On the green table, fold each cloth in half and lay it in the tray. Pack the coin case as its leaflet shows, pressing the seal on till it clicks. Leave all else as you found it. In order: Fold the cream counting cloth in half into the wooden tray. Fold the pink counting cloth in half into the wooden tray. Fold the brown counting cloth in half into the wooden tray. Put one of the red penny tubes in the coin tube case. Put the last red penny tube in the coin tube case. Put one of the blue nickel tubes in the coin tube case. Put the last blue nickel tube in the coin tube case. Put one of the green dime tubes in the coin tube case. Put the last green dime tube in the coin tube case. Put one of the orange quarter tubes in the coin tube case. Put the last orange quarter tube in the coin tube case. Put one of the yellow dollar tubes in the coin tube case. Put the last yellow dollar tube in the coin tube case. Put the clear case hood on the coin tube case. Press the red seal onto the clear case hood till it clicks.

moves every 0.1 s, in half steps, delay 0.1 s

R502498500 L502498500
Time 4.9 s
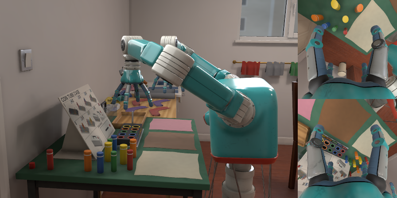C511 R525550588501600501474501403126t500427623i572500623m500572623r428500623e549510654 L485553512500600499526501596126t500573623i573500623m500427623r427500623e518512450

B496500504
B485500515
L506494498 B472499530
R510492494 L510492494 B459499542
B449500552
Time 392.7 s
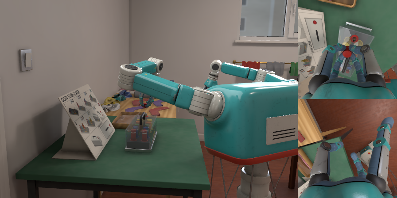C511 R596581702485597520535524409030t500478623i590500614m500522623r404500608e670543663 L495576618476597497562518577015t500514623i514500623m500486622r485500623e481533554

Li481501489m499517491r519501490
Li481501489m499517491r519501490
Li481501489m499517491r519501489
Li481501489m499517491r519501489
Li481501489m499517491r519501489
Li481501489m499517491r519501489
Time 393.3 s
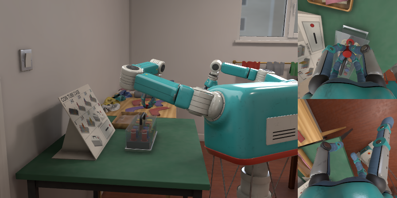C511 R596581701485597520535524409030t500478623i590500614m500522623r404500608e670543663 L498578621476597498562517577015t500514623i514500623m500486622r485500623e482533557

Li481501489m499517491r519502489
Li481502489m499517491r519502489
L500500498t500482489i475501484m499523486r525501484
L500502498500500496500t500478485i469501477m499530480r531501477
L498506498502500492500t500477484i469501476m499530478r532501476
L498510498502500488500i469501476m499530479r531501477
L498512496502500486500t500478485i469501476m499530479r531501477
L496512496504500484500i469501476m499530478r531501476
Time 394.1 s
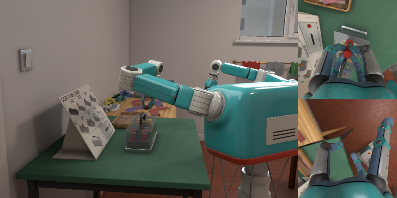C511 R596581701485597520535524409030t500478623i590500614m500522623r404500608e670543663 L498580621481598499563513577014t500513622i513500622m500486622r486500623e481535555

L496510496504500486500i469501476m499530478r531501476
L498510498502500490500i469501476m499530478r531501476
L500506498500500492500i469501476m499530479r531501477
L500502498i469501476m499530479r531501477
Li469501476m499530478r531501476
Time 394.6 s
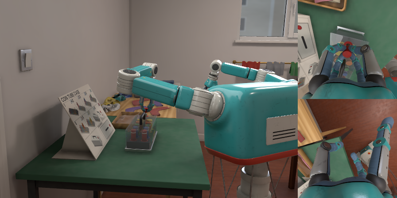C511 R596581702485597519535524409030t500478623i590500614m500522623r404500608e670543663 L497584621492600500564505577014t500513622i513500622m500486622r486500622e479537552

Li469501476m499530478r531501476
Li469501476m499530478r531501476
Li469501476m499530478r531501476
Li469501476m499530478r531501476
Li469501476m499530478r531501476
Li469501476m499530478r531501476
Li469501476m499530478r531501476
Li469501476m499530478r531501476
L502500498i469501476m499530478r531501476
Li469501476m499530478r531501476
L502502498i469501476m499530478r531501476
L500502500i469501476m499530478r531501476
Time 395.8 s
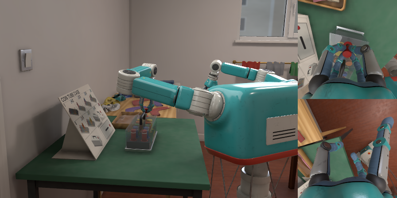C511 R596581701485597520535524409030t500478623i590500614m500522623r404500608e670543663 L497584621493600500564504577014t500513622i513500622m500486622r486500622e479538552

L500502500i469501476m499530478r531501476
L500502498i469501476m499530478r531501476
L502502498i469501476m499530478r531501476
L502502498i469501476m499530478r531501476
L502502498i469501476m499530478r531501476
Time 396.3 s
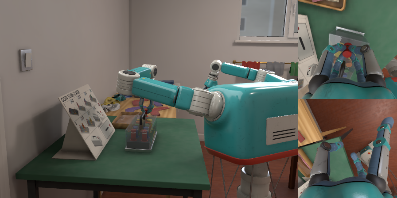C511 R596581701485597520535524409030t500478623i590500614m500522623r404500608e670543663 L497586621493600500564504577014t500513622i513500622m500486622r486500622e479538552

Li469501476m499530478r531501476
L500502498i469501476m499530478r531501476
L500502498i469501476m499530478r531501476
L500502498i469501476m499530478r531501476
L502502498i469501476m499530478r531501476
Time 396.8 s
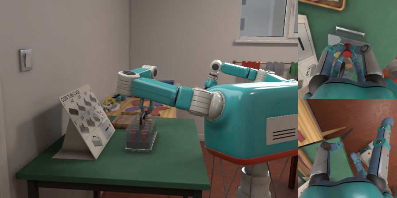C511 R596581701485597520535524409030t500478623i590500614m500522623r404500608e670543663 L497587621493600500564504577014t500513622i513500622m500486622r486500622e479539552

L502502498i469501476m499530478r531501476
L500502500i469501476m499530478r531501476
L500502500i469501476m499530478r531501476
Li469501476m499530478r531501476
L502502498i469501476m499530478r531501476
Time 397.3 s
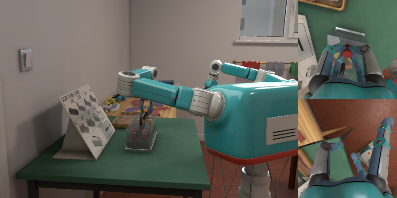C511 R596581701485597520535524409030t500478623i590500614m500522623r404500608e670543663 L497588621493600500564504577014t500513622i513500622m500486622r486500622e479539552

L502502498i469501476m499530478r531501476
L500502498i469501476m499530478r531501476
L500504498i469501476m499530478r531501476
L500504498i469501477m499530479r531501477
L500506498i469501477m499530479r531501476
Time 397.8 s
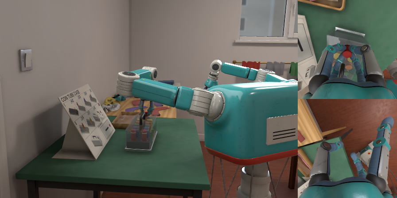C511 R596581701485597520535524409030t500478623i590500614m500522623r404500608e670543663 L497589621493600501564504577014t500513622i513500622m500486622r486500622e479540552

L500508498i469501477m499530479r531501476
L500510498i470501477m499530479r531501476
Li469501477m499530479r531501477
Li469501477m499530479r531501477
Li470501477m499530479r531501477
Li470501477m499530479r531501476
Lt500474481i465501470m499535472r536501469
L500510498t500472478i463501466m499537468r538501465
L500512498i462501466m499537468r538501465
Li462501466m499537468r538501465
L500512498i462501466m499537468r538501465
Li462501466m499537468r538501465
Li462501466m499537468r538501465
Li462501466m499537468r538501465
Li462501466m499537468r538501465
Li462501466m499537468r538501465
L500514498i463501466m499537468r538501465
Li463501466m499537468r538501465
L500516498i463501466m499537468r538501465
Li463501466m499537468r538501465
Li463501466m499537468r538501465
Lm500538466
hold
hold
hold
L500518498
hold
L500520498
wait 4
L500522498
hold
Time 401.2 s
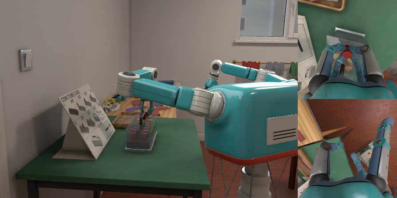C511 R596581701485597520535524409030t500478623i590500614m500522623r404500608e670543663 L497589621492600501564504577013t500513622i513500622m500486622r486500622e479540552

hold
hold
L500518498
L500514498
L500510498
L500506498
L500504498
L500502498
L500500498
hold
hold
L500498498
L500496498
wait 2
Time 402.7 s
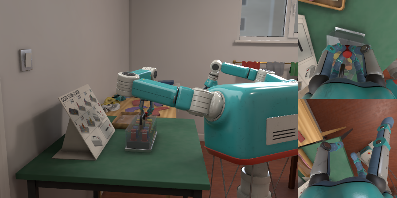C511 R596581701485597520535524409030t500478623i590500614m500522623r404500608e670543663 L497589621493600500564504577013t500513622i513500622m500486622r486500622e479540552

hold
L500494498
L500492498
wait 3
L500496498
L500498498
hold
hold
Lt500484491i477500486m500523486r523500486
Lt500500501i499500500m500501500r501500500
Lt500501500i501500500m500499500r499500500
Lt500502499i502500499m500498499r498500499
Lt500503499i503500499m500497499r497500499
Lt500508500i509500500m500492500r492500500
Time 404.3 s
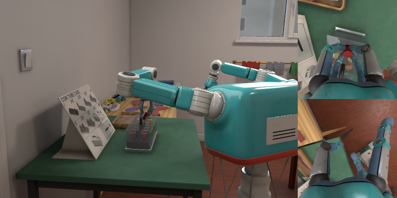C511 R596581701485597520535524409030t500478623i590500614m500522623r404500608e670543663 L497589621493600500564504577019t500516622i515500622m500484622r483500623e479540552

Lt500510500i510500501m500491501r491500500
Lt500507500
Lt500503501m500496501r497500501
Lr499500501
hold
hold
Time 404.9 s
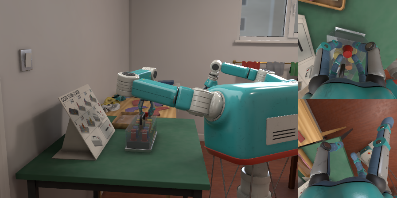C511 R596581701485597520535524409030t500478623i590500614m500522623r404500608e670543663 L497589621493600500564504577037t500526623i525500623m500475623r474500623e479540552

hold
L502480500t500508500i508500500m500492500r492500500
L502460500t500517500i516500500m500483500r484500500
L504444500t500520500i520500500m500480500r480500500
L508436502
L522434514
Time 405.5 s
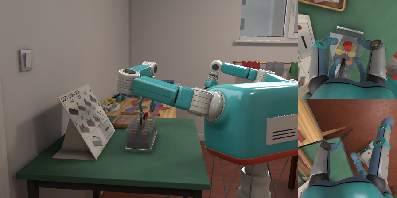C511 R596581701485597520535524409030t500478623i590500614m500522623r404500608e670543663 L497580621493600500564504577070t500542624i541500623m500459623r459500624e479537552

L536438524m500496500
L546448528
L550458528
L556466526e530472538
L560472526e534462534
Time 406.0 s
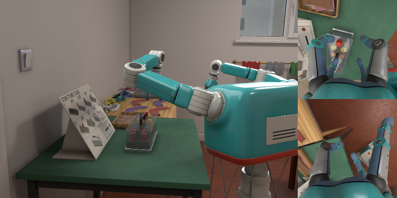C511 R596581701485597520535524409030t500478623i590500614m500522623r404500608e670543663 L508567628493600500564504577079t500547624i546500623m500454623r454500623e485531561

L554480522e530472530
L542490516
L522496508
L508496500
hold
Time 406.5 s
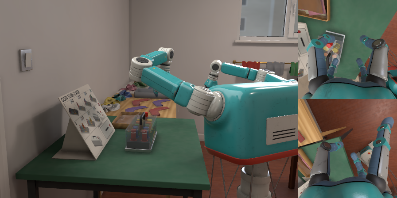C511 R596581702485597519535524409030t500478623i590500614m500522623r404500608e670543663 L519564632493600500564504577079t500547624i546500623m500454623r454500623e492525569

hold
hold
hold
L500498498
hold
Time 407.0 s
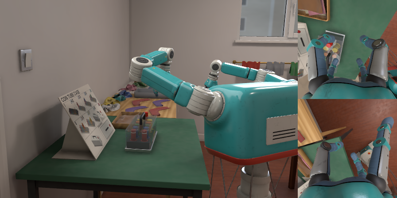C511 R596581701485597520535524409030t500478623i590500614m500522623r404500608e670543663 L519564632493600500564504577079t500547624i546500623m500454623r454500623e492525569

hold
hold
hold
hold
hold
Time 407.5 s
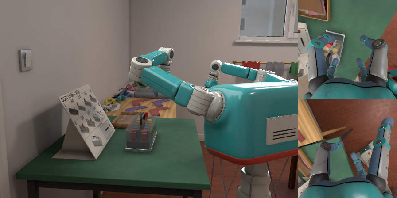C511 R596581701485597520535524409030t500478623i590500614m500522623r404500608e670543663 L519564632493600500564504577079t500547624i546500623m500454623r454500623e492525569

done
